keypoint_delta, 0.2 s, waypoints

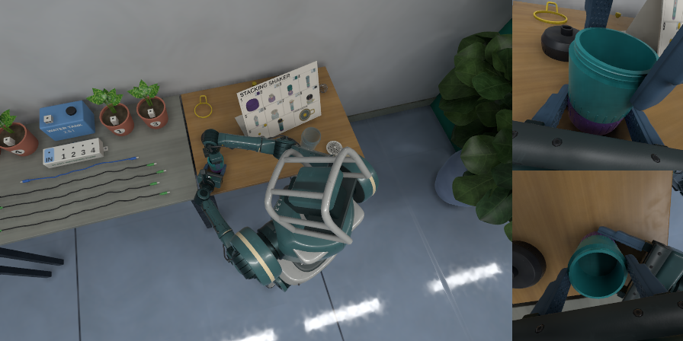R -150 1310 586, 0 100 0, 31 0 -95, 74. L -151 1377 585, 24 37 90, 97 -1 -25, 71. Base. Camera 2194, 3 93 38, 100 -3 0

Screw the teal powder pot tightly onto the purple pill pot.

R500502500491499528510500471 L501500501491500502508500497 B500500500
